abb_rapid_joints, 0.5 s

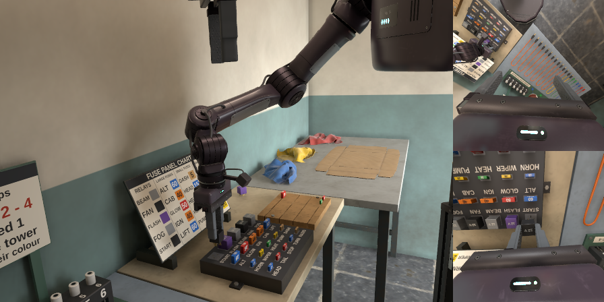R joints 38 21 -48 61 -74 -48 139, 501 -151 103, 0 0 -100, 57 82 0, 27. L joints 132 23 -121 95 -75 37 156, 499 116 515, 0 0 -100, 0 100 0, 110. Torso joints 929. Base. Camera 578 645 498, -14 -96 -24, -99 16 -5
T_ROB_R: MoveAbsJ [37.9,20.6,-48.4,60.8,-73.9,-48.2,138.8], vmax, fine, tool0;
T_ROB_R: g_MoveTo 26.6;
T_ROB_L: MoveAbsJ [132.3,23.0,-120.6,95.2,-75.1,36.9,156.5], vmax, fine, tool0;
T_ROB_L: g_MoveTo 110.0;
Set_torso [928.7];
Set_base [0.0,0.0,0.0];

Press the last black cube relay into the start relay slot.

T_ROB_R: MoveAbsJ [38.6,18.5,-51.3,55.1,-67.2,-46.3,136.5], vmax, fine, tool0;
T_ROB_R: g_MoveTo 0.0;
T_ROB_L: MoveAbsJ [132.2,23.1,-120.6,95.2,-75.0,36.9,156.5], vmax, fine, tool0;
Set_base [0.1,0.0,0.0];
